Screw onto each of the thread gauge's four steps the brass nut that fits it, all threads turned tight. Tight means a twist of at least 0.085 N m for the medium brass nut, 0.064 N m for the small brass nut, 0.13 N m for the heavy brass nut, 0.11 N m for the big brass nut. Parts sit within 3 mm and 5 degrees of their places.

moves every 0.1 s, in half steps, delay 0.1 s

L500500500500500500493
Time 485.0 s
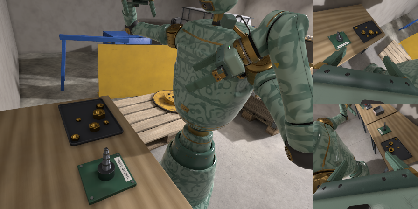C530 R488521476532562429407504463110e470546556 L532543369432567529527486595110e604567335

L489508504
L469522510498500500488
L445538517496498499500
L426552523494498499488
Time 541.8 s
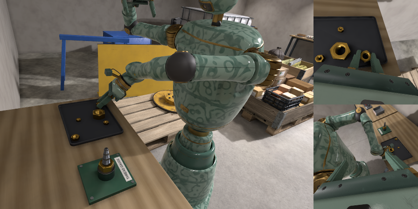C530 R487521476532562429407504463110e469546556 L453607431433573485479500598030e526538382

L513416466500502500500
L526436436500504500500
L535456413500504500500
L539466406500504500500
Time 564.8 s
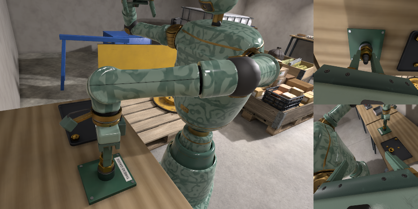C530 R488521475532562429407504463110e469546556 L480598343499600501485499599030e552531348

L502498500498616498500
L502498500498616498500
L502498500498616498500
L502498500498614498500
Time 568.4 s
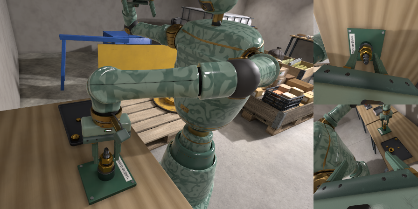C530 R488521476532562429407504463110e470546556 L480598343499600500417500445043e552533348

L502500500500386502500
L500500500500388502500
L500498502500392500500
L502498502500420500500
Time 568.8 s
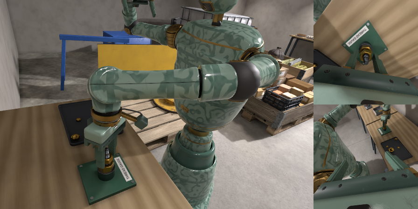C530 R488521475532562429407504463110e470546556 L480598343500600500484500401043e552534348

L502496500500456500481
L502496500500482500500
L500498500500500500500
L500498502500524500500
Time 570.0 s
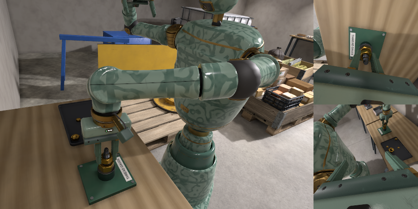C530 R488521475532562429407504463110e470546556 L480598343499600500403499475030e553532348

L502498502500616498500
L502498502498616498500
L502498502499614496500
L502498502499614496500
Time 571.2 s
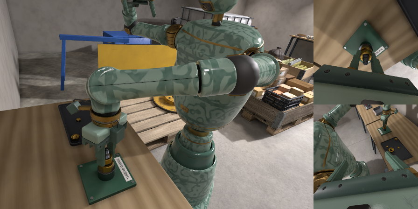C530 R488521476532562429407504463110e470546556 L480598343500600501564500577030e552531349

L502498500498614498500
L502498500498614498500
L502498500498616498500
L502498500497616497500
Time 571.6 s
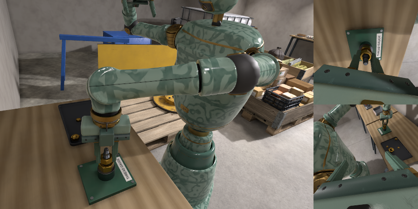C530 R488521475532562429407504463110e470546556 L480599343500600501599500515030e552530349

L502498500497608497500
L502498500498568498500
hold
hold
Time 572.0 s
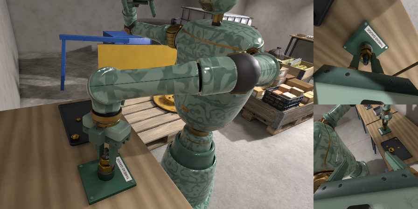C530 R488521475532562429407504463110e470546556 L480599343499600500589501455030e552530349

hold
L500498500498488498513
L500498500498472500500
L502498500498438500500
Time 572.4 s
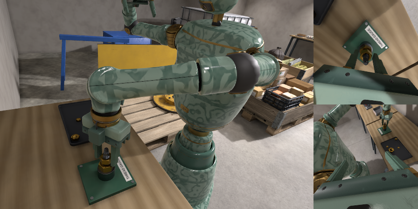C530 R488521476532562429407504463110e470546556 L480598343500600500593500463043e551530349

L502498500500404500500
L502500500500388500500
L502500500500386502500
L502500500500386502500
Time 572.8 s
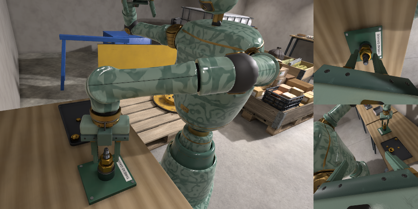C530 R488521476532562429407504463110e470546556 L480598343501600500593499537043e551530349

L502498500500384502500
L500498502500386502500
L500498502500386502500
L502500500500384502500
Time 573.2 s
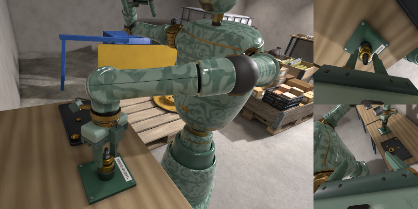C530 R488521476532562429407504463110e470546556 L480598343501600500534499594043e551531349

L502500500500386502500
L502500500500386502500
L500498500500386502500
L500498500500386502500
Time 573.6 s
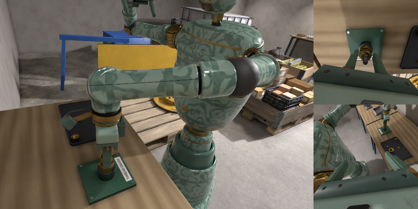C530 R488521476532562429407504463110e470546556 L480598343500600501453499588043e552532348

L500500500500386502500e502496500
L502500500500388500500
L502498500500386500500
L502498500500386502500
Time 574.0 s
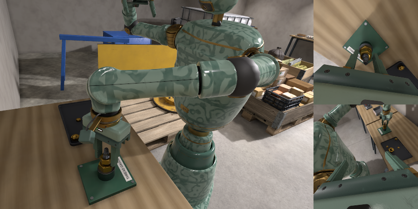C530 R488521476532562429407504463110e470546556 L480598343500600501403500526043e552532348

L500500500500384502500
L500500500500384502500
L500498500500386502500
L502498500500386502500
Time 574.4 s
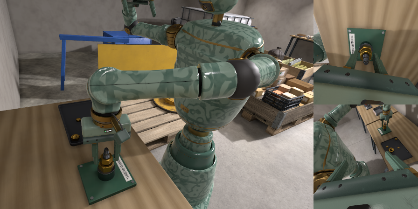C530 R488521476532562429407504463110e470546556 L480598343499600500417499445043e552533348

L502500500500386500500
L502500500500384500500
L500498502500392502500
L502498500500422502500
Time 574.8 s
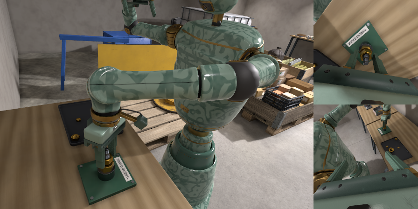C530 R488521476532562429407504463110e470546556 L480598343500600500484499401043e552534348

L502498500500454500481
L502498500500482500500
L500498502500500500500
L500498502500524500500
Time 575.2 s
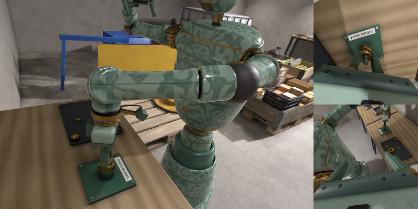C530 R488521475532562429407504462110e470546556 L480598343500600500504500400030e552534347

L500498502500548500492
L500498502500578500500
L500498502500600498500
L500498502500612498500
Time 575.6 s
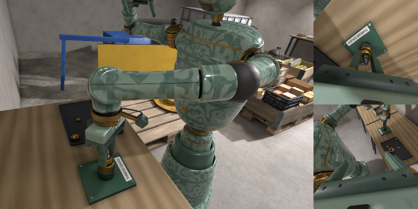C530 R488521475532562429407504462110e470546556 L480598343499600500462499407030e553534347

L500498502500614498500
L500498502500614498500
L502498502500616498500
L501498504500614498500
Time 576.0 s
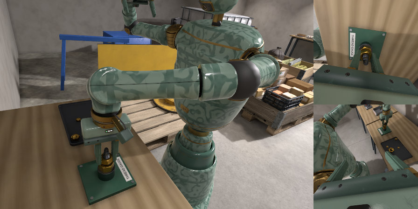C530 R488521475532562429407504463110e470546556 L480598343499600500403499476030e552533348

L501498504500614498500
L501498504501616496500
L501498504499616496500
L502498502498616498500
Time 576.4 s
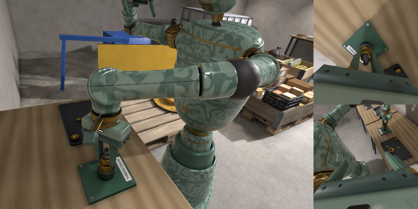C530 R488521475532562429407504463110e470546556 L480599343499600501417499555030e552532348

L503498503498616498500
L503498503499616496500
L503498503499612496500
L503498503498612498500
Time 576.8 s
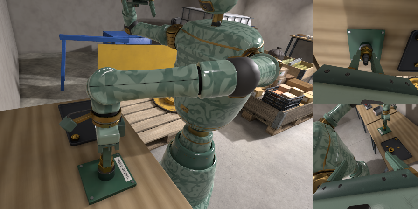C530 R488521475532562429407504463110e470546556 L480599343499600501485499599030e552531348

L503498503498614498500
L504498501499614496500
L504498501499616496500
L502498500498614498500
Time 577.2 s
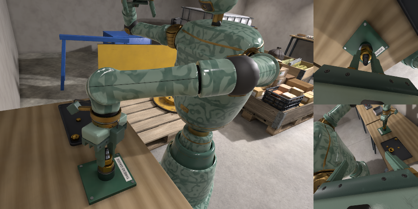C530 R488521476532562429407504463110e470546556 L480599343500600501564499577030e551531349

L502498500498614498500
L502498500498614498500
L502498500498614498500
L502498500498616498500
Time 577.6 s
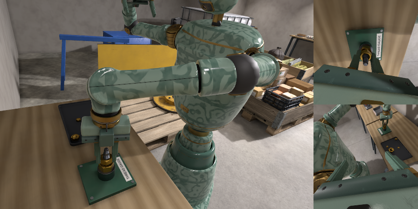C530 R488521475532562429407504462110e470546556 L480599343500600501600500505030e552530349

L502498498498608498500
L502498498498568498500
L500498500497526497500
hold
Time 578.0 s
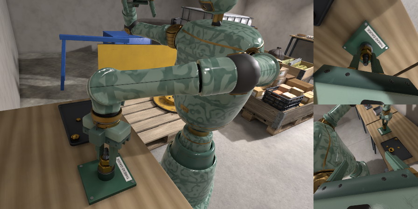C530 R488521476532562429407504463110e470546556 L480599343500600500589501455030e552530349

L500498500
L500498500498496500513
L500498500498488500500
L500498500498472500500
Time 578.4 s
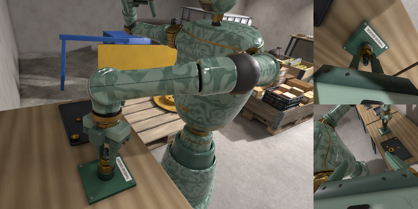C530 R488521476532562429407504463110e470546556 L480599343499600500591500457043e551530349

L502500500500436500500
L502500500500404500500
L502500500500388500500
L502498500500388502500
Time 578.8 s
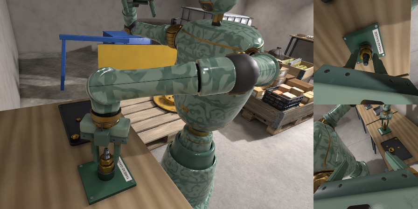C530 R488521475532562429407504463110e470546556 L480599343501600500599499517043e551530349

L502498500500386502500
L502498500500386502500
L500500502500384502500
L500500500500386502500
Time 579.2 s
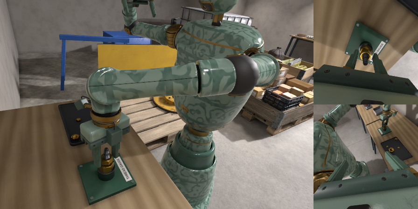C530 R488521476532562429407504463110e470546556 L480599343500600500553500585043e551531349

L502500500500386502500
L502498500500384502500
L502498500500386502500e500496500
L500500500500386502500
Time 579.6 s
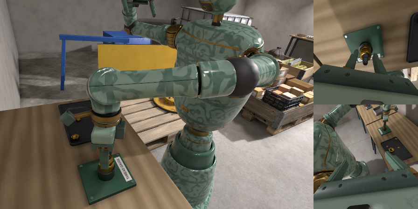C530 R488521475532562429407504463110e470546556 L480599343500600500473500596043e552531349

L500500502500384502500
L502500500500386502500
L502498500500388502500
L502498500500388500500
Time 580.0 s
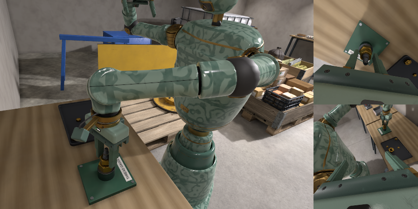C530 R488521475532562429407504462110e470546556 L480599343499600500410499544043e552532348

L500498500500386500500
L500500500500384502500
L500500500500386502500
L502498500500386502500
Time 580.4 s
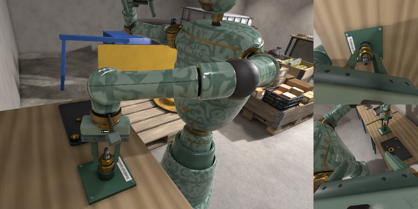C530 R488521476532562429407504463110e470546556 L480599343500600500407500464043e552533348

L502498500500384502500
L502500500500386502500
L500500500500386502500
L500500500500390502500
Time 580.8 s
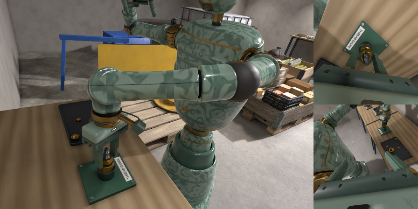C530 R488521476532562429407504463110e470546556 L480599343499600500466499406043e552534347

L500498502500422500500
L502498502500454500477
L502498500
L502498502500502500500
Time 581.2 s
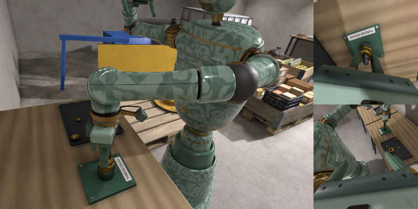C530 R488521475532562429407504463110e470546556 L480599343500600499505499400030e552535348

L502498502500524500500
L502498502500546500500
L502498502500574498500
L502498500500596498500
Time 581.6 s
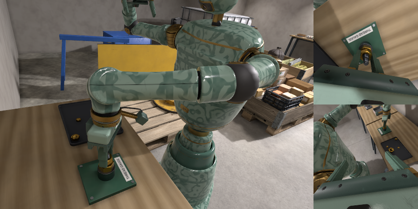C530 R488521475532562429407504463110e470546556 L480599343499600499474499404030e552534348

L502498500500606498500
L502498500500606498500
L502498500500604498500
L502498500500606498500
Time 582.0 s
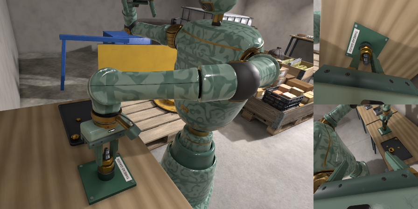C530 R488521476532562429407504463110e470546556 L480599343499600500414499449030e552533348

L502498500500606498500
L502498500498604498500
L502498500498606498500
L502498500499606496500
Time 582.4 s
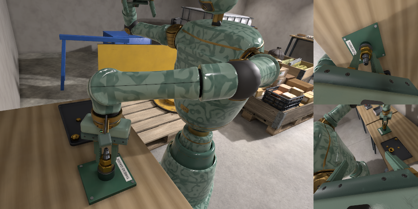C530 R488521475532562429407504463110e470546556 L480599343499600501403498524030e553533348

L502498500499606496500
L502498500498604498500
L502498500498604498500
L502498500498604498500
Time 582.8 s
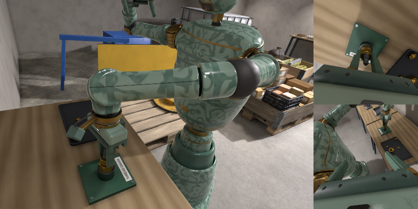C530 R488521475532562429407504462110e470546556 L480599343499600501447499585030e552532348

L502498500498604498500
L500498500498606498500
L500498500498608498500
L500498502498606498500
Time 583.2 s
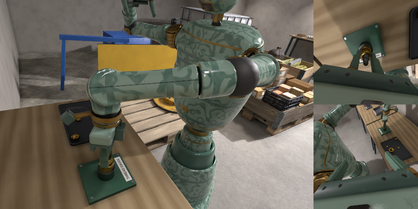C530 R488521475532562429407504462110e470546556 L480599343500600501522499598030e552531349

L502498502498604498500
L502498502498606498500
L502498502498606498500
L502498502498606498500
